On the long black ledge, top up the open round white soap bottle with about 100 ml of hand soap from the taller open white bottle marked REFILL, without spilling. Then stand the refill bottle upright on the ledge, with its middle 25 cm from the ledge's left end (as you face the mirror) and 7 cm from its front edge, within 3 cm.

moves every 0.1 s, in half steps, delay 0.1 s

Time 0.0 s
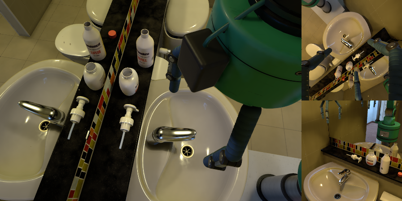C564 R524570278500600500482500402128e649479261

hold
R501500502500502500500
R501504506499506503500
R499510514499514505500
R501516525499520510500
R499522535497530515500
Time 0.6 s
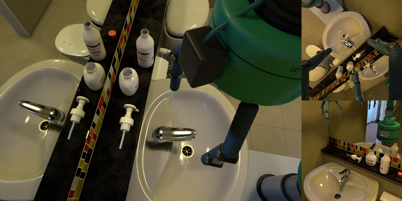C564 R523571280497600499475499403128e651479262

R501530546495538519500
R500536556493546520500
R501544562491550521500
R502546568491552524500
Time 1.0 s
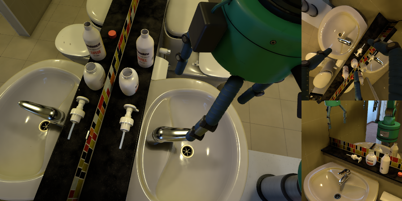C564 R523577289486599498453492412128e656478263

R504546571489552525500
R503546572487552526500
R503550572485552525500
R503550572485552525500
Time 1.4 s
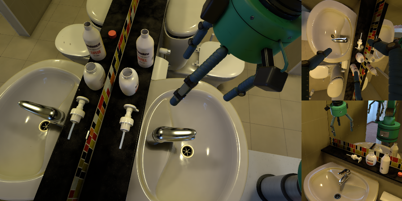C564 R524587303469595498426475437128e662478265

R504550574483552526500
R504550574480550525500
R504550574480548525500
R500552576478548526500
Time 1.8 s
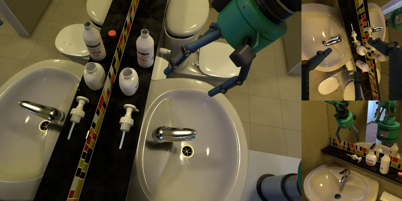C564 R525598318452588499416454473128e664479268

R501552573477548527500
R504550574475546528500
R504552574472544528500
R503552572470544529500
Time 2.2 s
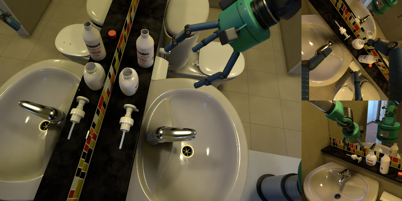C564 R525608334437578503423437511128e662483273

R503550572470542529500
R501550569470540531500
R498550568468538532500
R499548566466536533500
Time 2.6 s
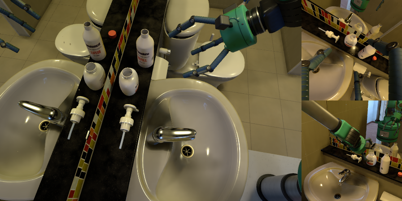C564 R525619349425565507445431547128e660493280

R497546562464536533500
R496546558464532533500
R496544553463530535500
R493542548461528536500
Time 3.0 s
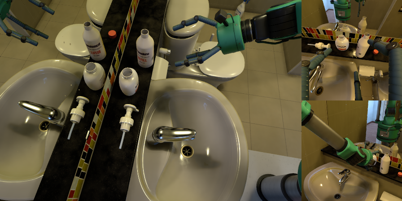C564 R525629362414550512475439575128e657506288

R494538545459526537500
R493538539459522537500
R490536534458518538500
R489528525461514536500
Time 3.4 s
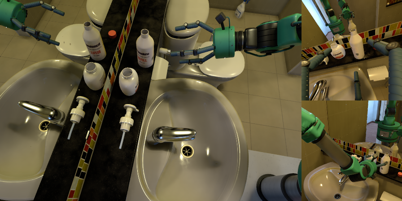C564 R524638371407532516503462592128e651518298

R489526518465512532500
R493516511471508526500
R494514506475506521500
R495510503484502516500
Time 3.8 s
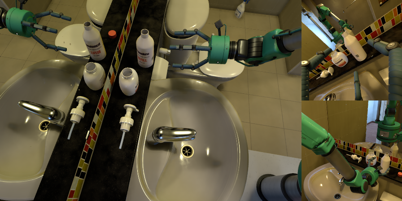C564 R522644376403514518517492598128e643530308

R496506500490502510500
hold
R499500498497500502500
R500500500
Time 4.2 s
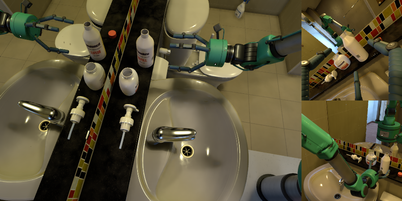C564 R521645376402509518519500598128e642533309

R500500500500500500500
R500498500
R500498500500500500490
R494502501
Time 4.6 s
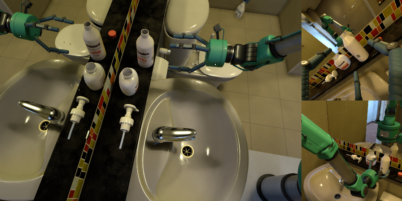C564 R521645376402509518518500598128e642533309

R486506499
R469512499
R453518499
R444522500
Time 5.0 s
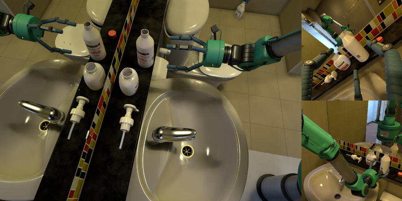C564 R518646376402509518518501598118e639534310

R444522503
R447518505
R448514507
R451512508
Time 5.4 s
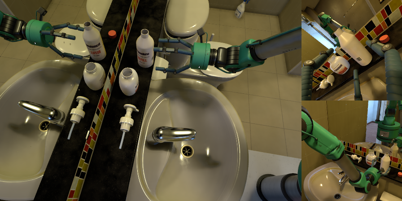C564 R506651376402509518518500598118e632540312

R454508508
R457508506
R460506507500500500492
R466504506
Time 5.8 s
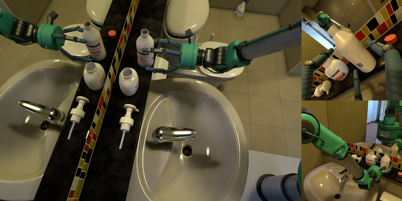C564 R496653378402509518518500598118e626545313

R477504504500502500482
R489502502
R498504504
hold
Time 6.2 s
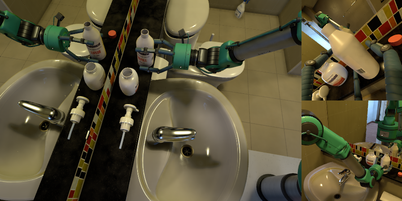C564 R491654379402509518519500598107e623547314

R501502502
R502500499502500499477
hold
R500502500500500500500
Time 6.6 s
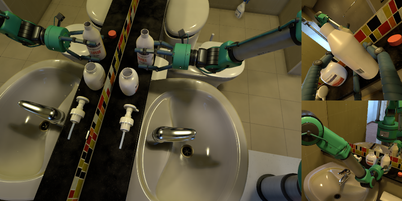C564 R491654379402509519519500598095e623547314

hold
hold
hold
hold
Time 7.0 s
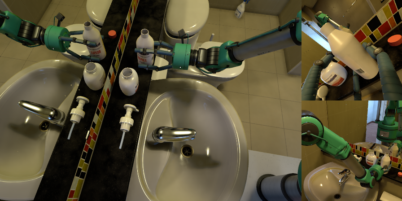C564 R491654380402509519519500598095e623547314

hold
R500494500
R500488500
R497474499504500500500
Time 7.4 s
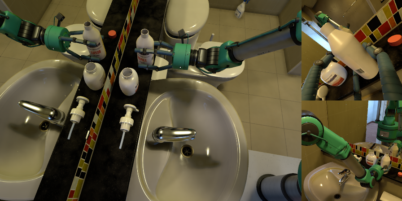C564 R491654380402509519519500598094e623547314

R496462500512500497500
R491462501523500496500
R488466500531500494500
R487472501535500493500
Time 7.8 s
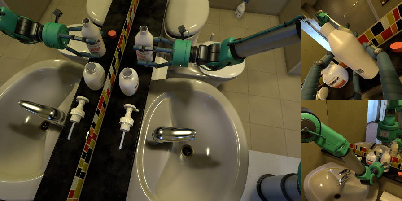C564 R490649379402509519519491598094e624544312

R487474501535500493500
R487480498534500494500
R485484497534500494500
R483484498535500493500
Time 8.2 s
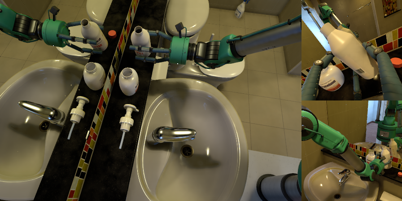C564 R487644380403509521517466593094e625542310

R484486500535500493500
R486492499535500493500
R488494500534500494500
R488496500534500494500
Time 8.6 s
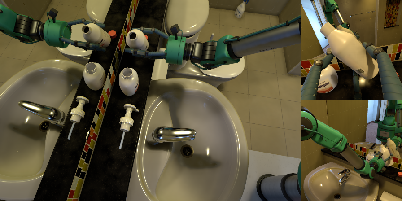C564 R484642379403507523515443581094e624543308

R490498499534500494500
R493500500532500495500
R496500500528500496500
R499502498519500496500
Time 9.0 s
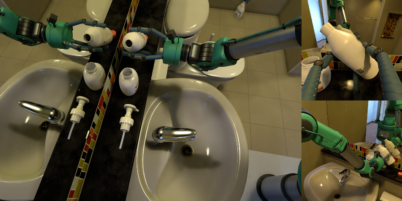C564 R481642379403506525512425565094e623545307

R501500497512500497500
hold
hold
hold
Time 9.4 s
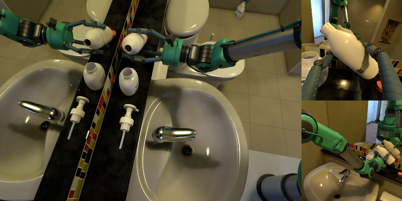C564 R481643379403505525511418557094e623546307

hold
R501496502502500499500
hold
hold
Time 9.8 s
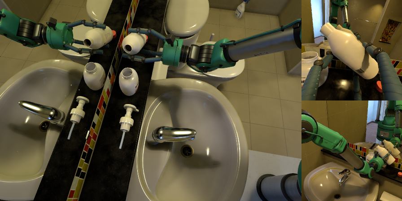C564 R481642379403505525511418557094e623546307

hold
R501496495504500500500
R501496490509500499500
R500500488515500498500
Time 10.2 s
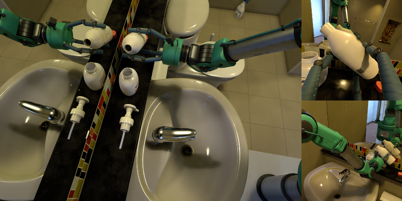C564 R481642379403505525510417556094e623546307

R498504489519500496500
R499506491520500495500
R499504491521500497500
R500504496520500498500
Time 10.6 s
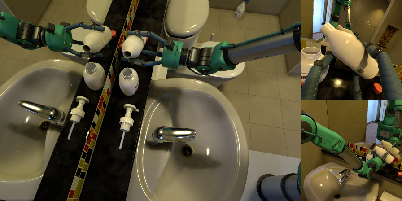C564 R481643377404504526508411545094e623547305

R499504498519500496500
R500500500514500496500
R500498500512500497500
hold
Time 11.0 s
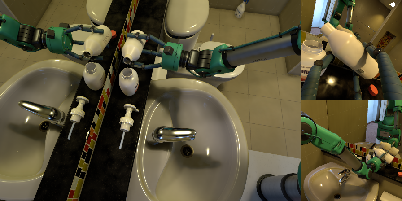C564 R481644376404503526506406533094e623548305

R500498500504500500500
R502496499
R502496499502500499500
Re509510495
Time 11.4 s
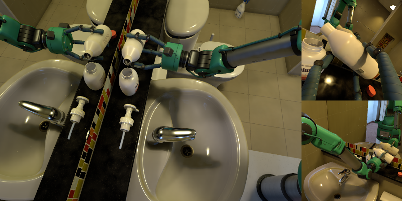C564 R481644376404502527506405529094e623549305

R500498500
hold
hold
hold
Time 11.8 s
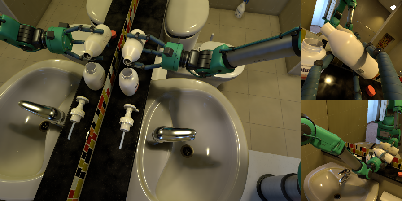C564 R481644376404503527505404529094e623549305

hold
hold
hold
hold
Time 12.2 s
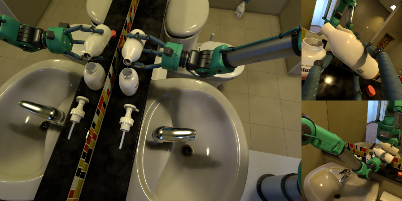C564 R481644376404503527505404529094e623549305

hold
hold
R501498502504500500500
R501498502509500499500
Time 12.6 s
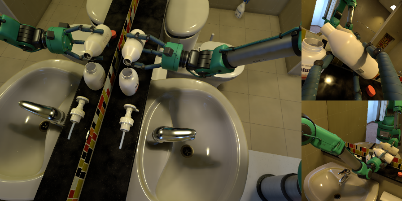C564 R481644376404503527505404529094e623549305

R501498502508500498500
R500496500504500500500
hold
hold
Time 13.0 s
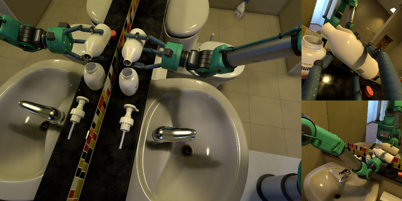C564 R481644377404502527505403524094e623550305

hold
hold
hold
hold
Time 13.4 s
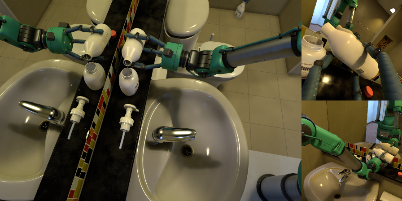C564 R481644377404502527505403524094e623550305

hold
hold
hold
hold
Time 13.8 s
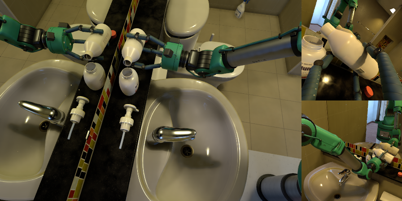C564 R481644377404502527505403524094e623550305

hold
hold
hold
hold
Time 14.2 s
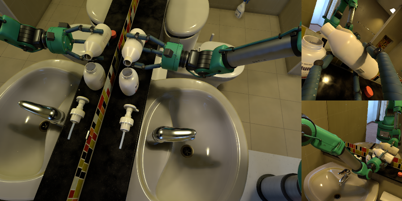C564 R481644377404502527505403524094e623550305

hold
hold
R501498502503500498500
R501498502506500499500
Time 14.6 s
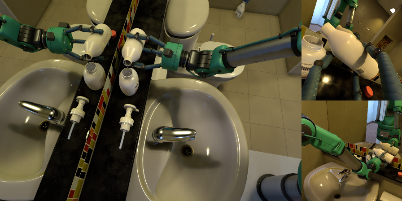C564 R481644377404502527505403524094e623550305

R501496502506500499500
hold
hold
R502498499
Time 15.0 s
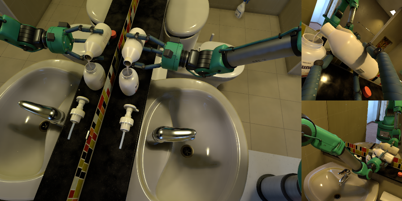C564 R481644377404502527504402521094e623550305

hold
hold
R500498500
hold
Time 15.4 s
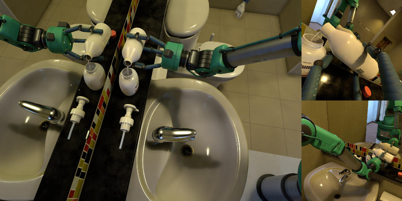C564 R481644377404502527504402521094e623550305

hold
hold
hold
hold
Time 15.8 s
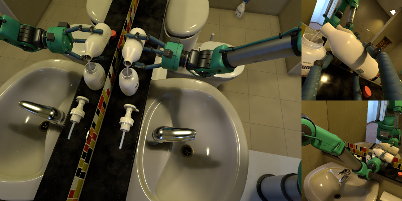C564 R481644377404502527504402521094e623550305

hold
hold
hold
hold
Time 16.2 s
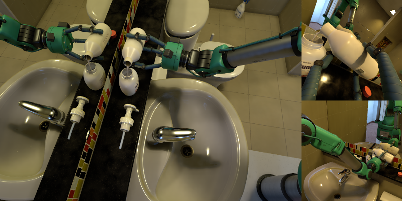C564 R481644377404502527504402521094e623550305

hold
hold
hold
hold
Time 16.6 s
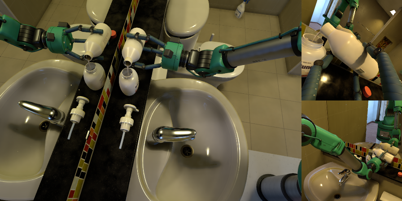C564 R481644377404502527504402521094e623550305

hold
R500498500503500501500
R501498502504500500500
R501498502504500500500
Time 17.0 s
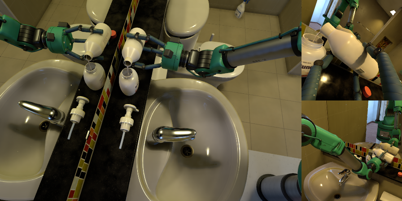C564 R481644377404502527504402520094e623550305

R501496502504500500500
R501496502503500498500
R501496502503500498500
R501496502
